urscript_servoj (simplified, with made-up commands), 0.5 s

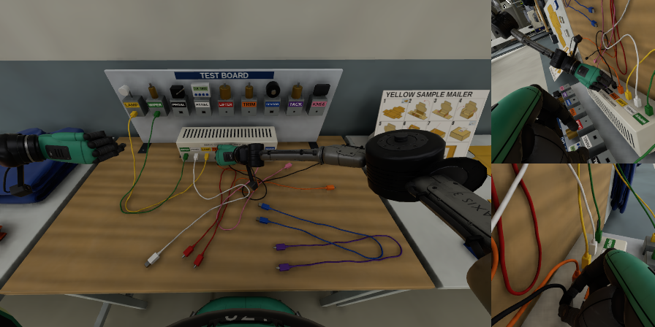R joints 80 12 -112 66 31 -10 -7, 625 74 57, 79 2 -62, -9 99 -8, 2, tips 17 35 124, 16 59 125, 7 45 63, -10 43 56, -22 42 51. L joints -9 63 18 98 128 -64 -150, 487 366 245, 88 -29 -37, 33 94 6, 12, tips 16 -28 124, 15 -66 125, 7 -43 74, -10 -40 66, -22 -39 59. Torso joints 310. Base. Head 0 43. Camera 108 0 566, 69 0 -73, 0 -100 0
right: servoj([1.3970, 0.2176, -1.9551, 1.1503, 0.5390, -0.1697, -0.1248])
right: rq_move(249)
right: set_thumb([0.017, 0.035, 0.124])
right: set_index([0.016, 0.059, 0.125])
right: set_middle([0.007, 0.045, 0.063])
right: set_ring([-0.010, 0.043, 0.056])
right: set_little([-0.022, 0.042, 0.051])
left: servoj([-0.1495, 1.1040, 0.3209, 1.7129, 2.2344, -1.1134, -2.6104])
left: rq_move(223)
left: set_thumb([0.016, -0.028, 0.124])
left: set_index([0.015, -0.066, 0.125])
left: set_middle([0.007, -0.043, 0.074])
left: set_ring([-0.010, -0.040, 0.066])
left: set_little([-0.022, -0.039, 0.059])
set_torso([0.310])
set_base([0.000, 0.000, 0.0000])
set_head([-0.0004, 0.7520])

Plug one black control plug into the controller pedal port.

right: servoj([1.3954, 0.2095, -1.9592, 1.1279, 0.5419, -0.1626, -0.1268])
right: rq_move(255)
right: set_thumb([0.018, 0.063, 0.111])
right: set_index([0.022, 0.030, 0.110])
right: set_ring([-0.011, 0.043, 0.057])
right: set_little([-0.021, 0.042, 0.051])
left: servoj([-0.1404, 1.1065, 0.3101, 1.7081, 2.2353, -1.1120, -2.6110])
left: set_index([0.016, -0.066, 0.125])
left: set_middle([0.007, -0.044, 0.074])
left: set_little([-0.021, -0.039, 0.059])
set_base([0.000, 0.000, -0.0004])
